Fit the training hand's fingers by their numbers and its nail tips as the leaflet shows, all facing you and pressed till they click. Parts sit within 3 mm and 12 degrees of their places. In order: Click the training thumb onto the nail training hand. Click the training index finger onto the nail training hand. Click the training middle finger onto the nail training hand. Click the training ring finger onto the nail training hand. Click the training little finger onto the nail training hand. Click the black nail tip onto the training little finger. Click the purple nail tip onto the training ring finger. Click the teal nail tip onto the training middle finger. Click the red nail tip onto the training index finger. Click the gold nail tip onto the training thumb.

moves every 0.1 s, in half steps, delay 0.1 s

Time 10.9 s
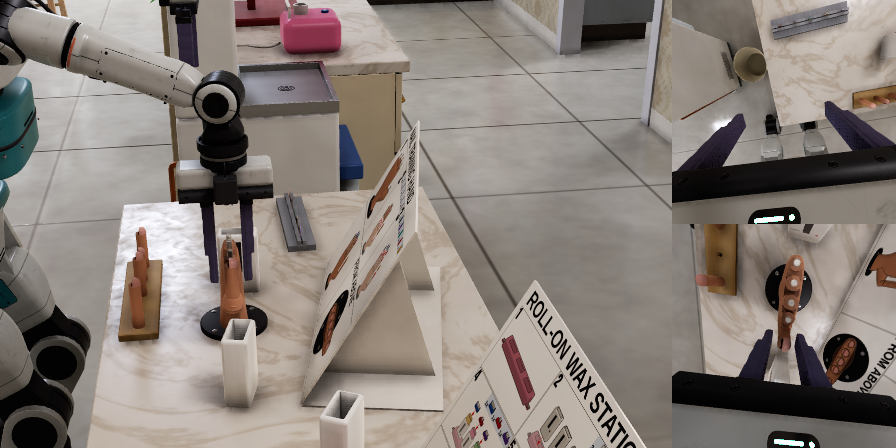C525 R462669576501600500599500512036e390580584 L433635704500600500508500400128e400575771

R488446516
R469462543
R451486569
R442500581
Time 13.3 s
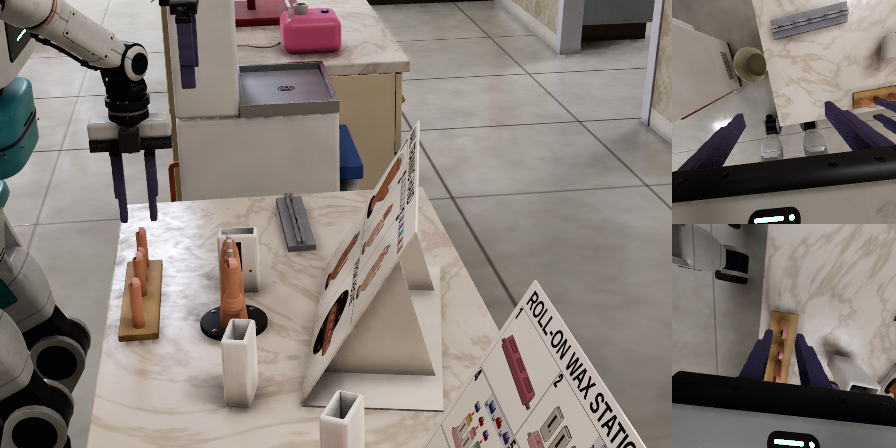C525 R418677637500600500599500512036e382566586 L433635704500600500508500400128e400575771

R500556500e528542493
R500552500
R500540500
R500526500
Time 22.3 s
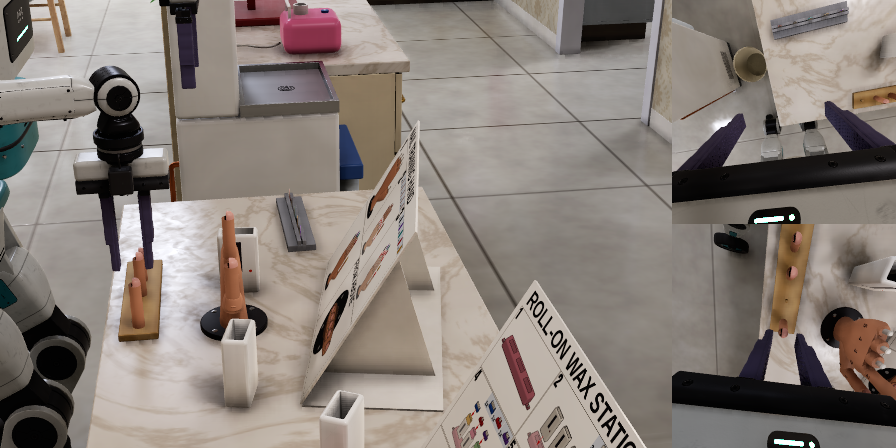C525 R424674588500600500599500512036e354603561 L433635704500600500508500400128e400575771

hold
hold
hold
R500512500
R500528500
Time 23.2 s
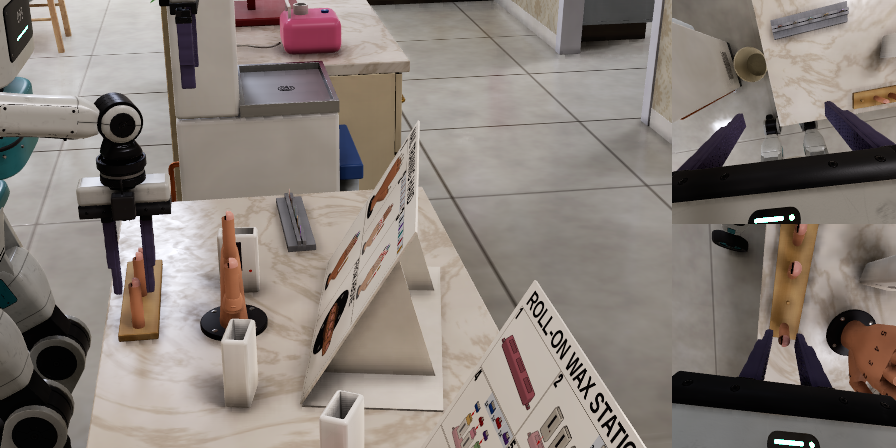C525 R424684588500600500599500512036e355600562 L433635704500600500508500400128e400575771

R500528500
R501516502
hold
hold
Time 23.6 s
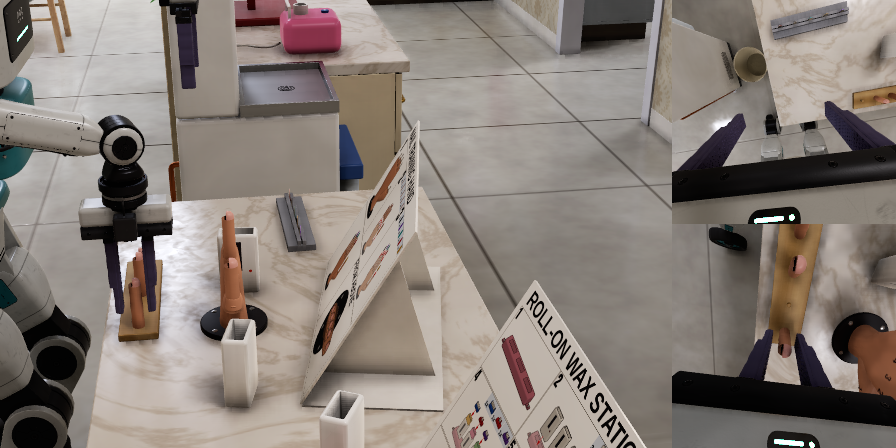C525 R424691588500600500599500512036e358598562 L433635704500600500508500400128e400575771

R500500500
R500500500500500500464
hold
R500500500
hold
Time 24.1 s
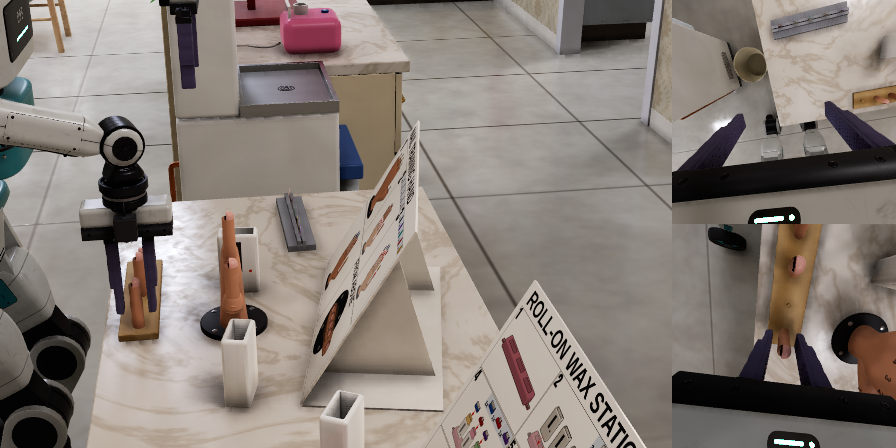C525 R424691588500600500599500512018e358598562 L433635704500600500508500400128e400575771

hold
hold
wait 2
R500488500
R500472500
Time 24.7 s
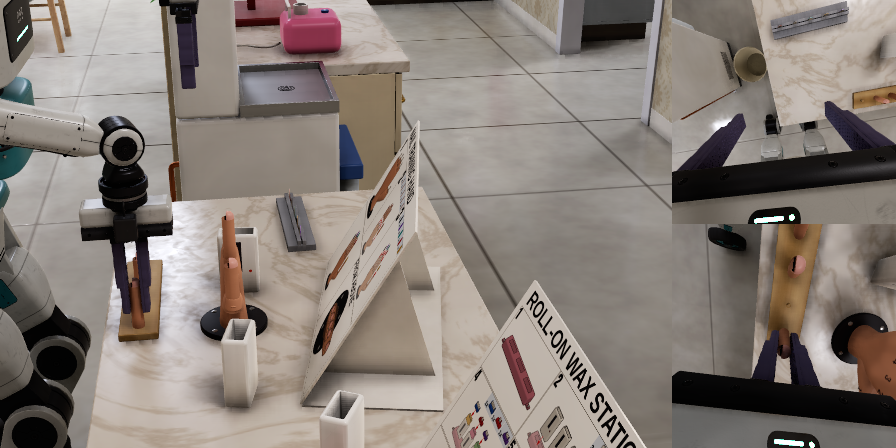C525 R424690588500600500599500512017e358599562 L433635704500600500508500400128e400575771

R503450501
R507430501
R517412502
R531402501
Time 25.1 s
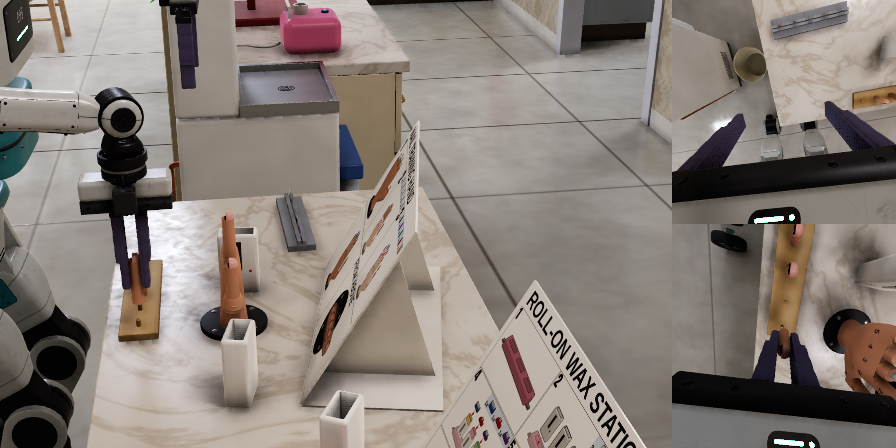C525 R425678588501600500599499512017e355599562 L433635704500600500508500400128e400575771

R544402501
R555408504
R566414504
R575420506
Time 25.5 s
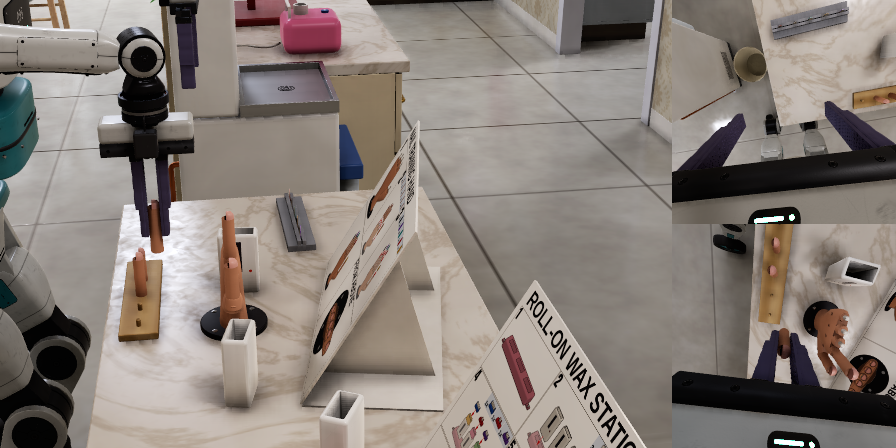C525 R436657588500600500599500512017e362582567 L433635704500600500508500400128e400575771

R582428507
R586440507
R579476506
R564514503
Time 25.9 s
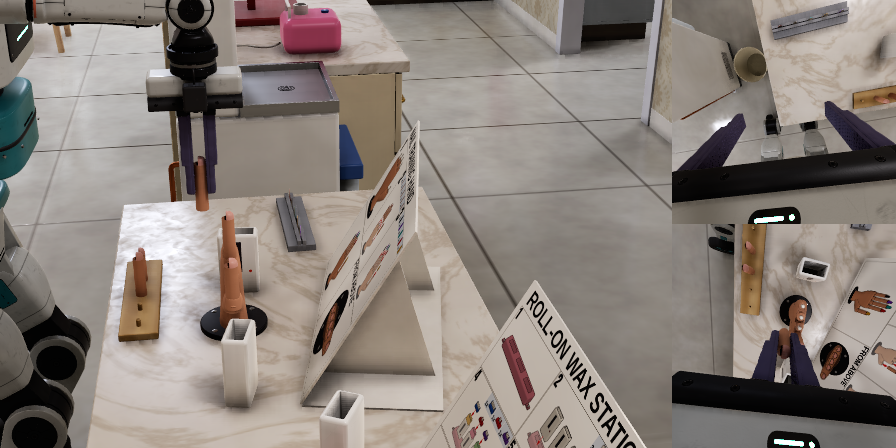C525 R455643590499600500599501512017e381571583 L433635705500600500508500400128e400575771

R537544500
R511558499
R499550498
R499530498
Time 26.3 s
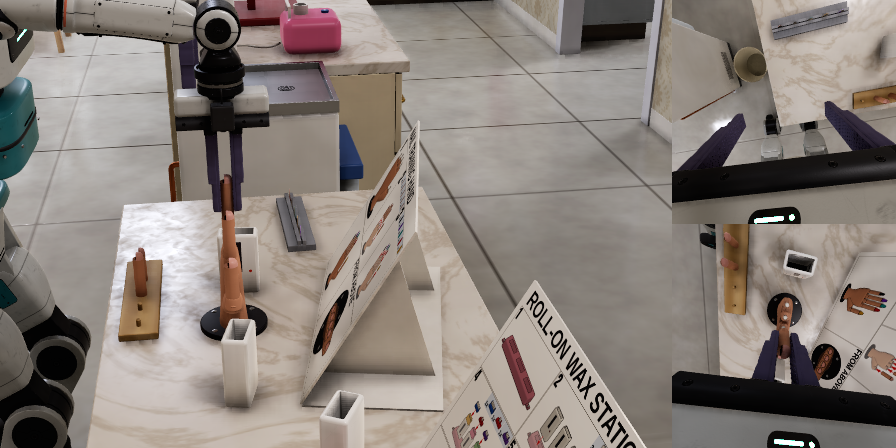C525 R460653591500600500599500512017e386574584 L433635704500600500508500400128e400575771

R499514498
hold
R500500500
hold
hold
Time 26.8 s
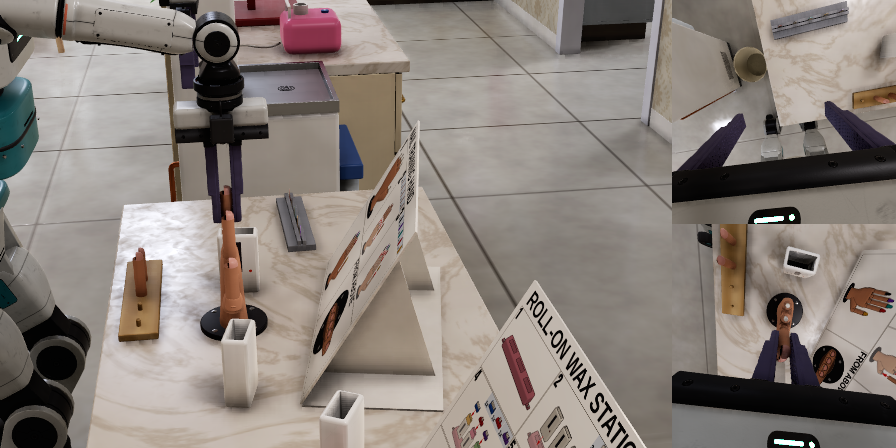C525 R460655590500600500599500512017e386575584 L433635704500600500508500400128e400575771

R500504500
R500508500500498500500
R500512500e502510495
R500512500
hold
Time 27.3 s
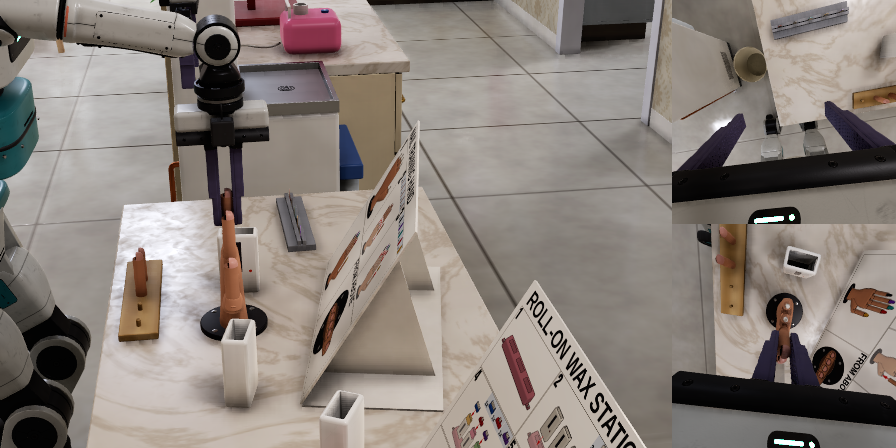C525 R460657590500600500599500513017e386576583 L433635704500600500508500400128e400575771

R500502500
hold
hold
R500508500
R500516500
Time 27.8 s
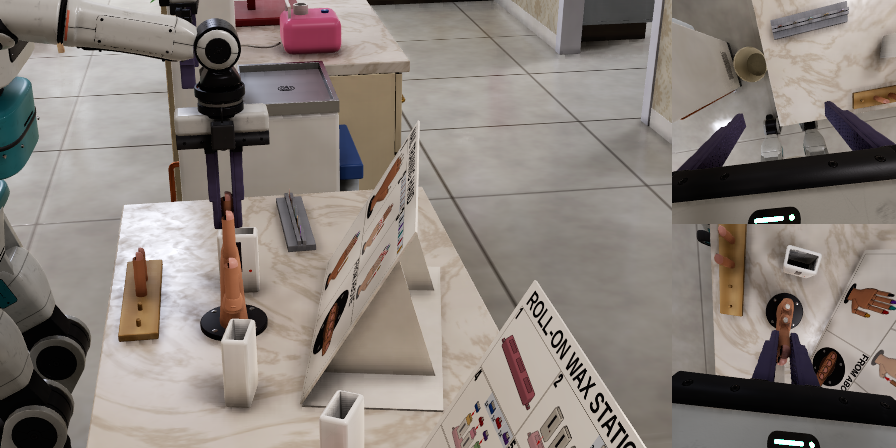C525 R460658590500600500599500513017e387576583 L433635704500600500508500400128e400575771

R500516500
R500514500
R500520500
R500524500
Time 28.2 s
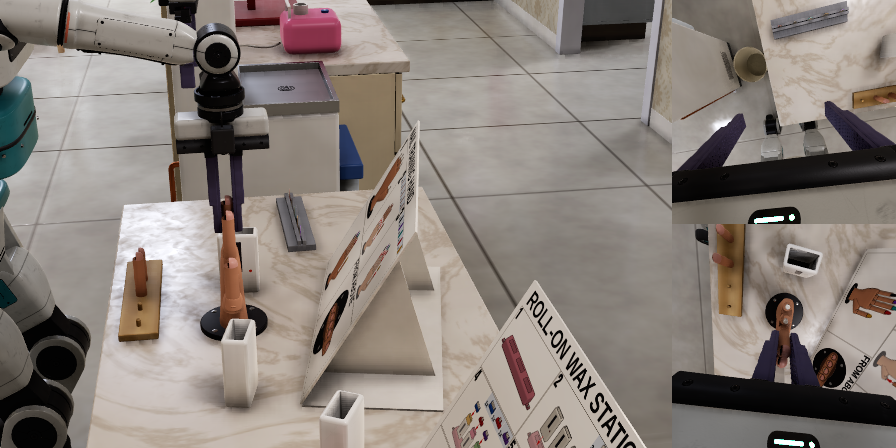C525 R460659590501600499599499513017e387577583 L433634705500600500508500400128e400575771

hold
R500524500
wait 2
R500514500
R500504500
R500500500
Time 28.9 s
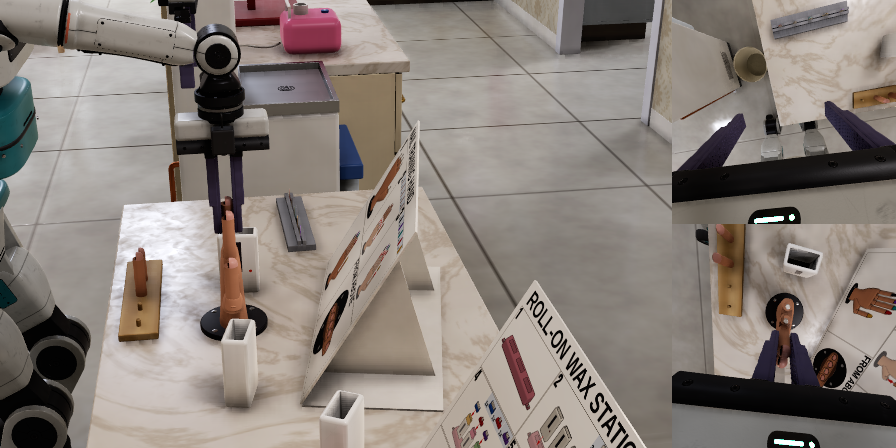C525 R460659590500600500599500513017e387577583 L433635705500600500508500400128e400575771

R500496500
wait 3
R500500500500500500519
hold
hold
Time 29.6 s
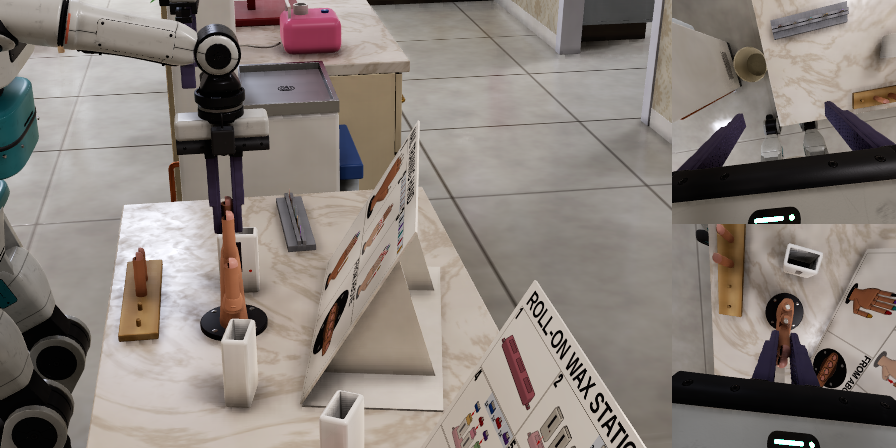C525 R460659590500600500599500513017e387577583 L433635704500600500508500400128e400575771

hold
hold
hold
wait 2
R500486500
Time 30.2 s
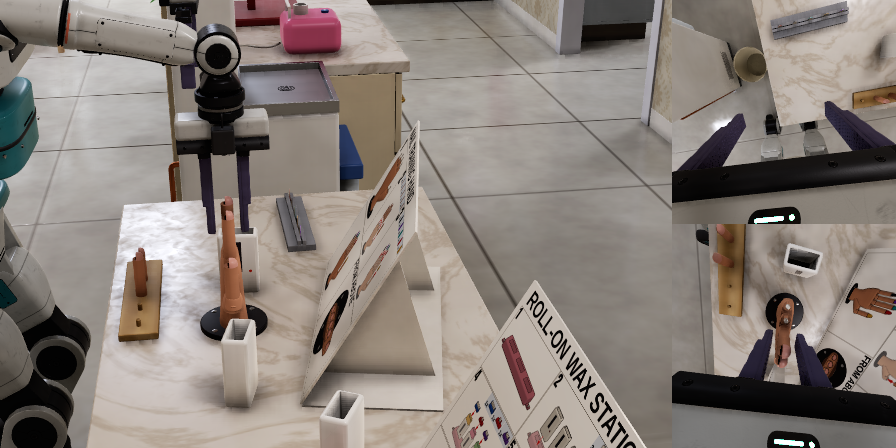C525 R460659590500600500599500513036e387577583 L433635704500600500508500400128e400575771

R500470500
R501450502
R497438504
R481438511
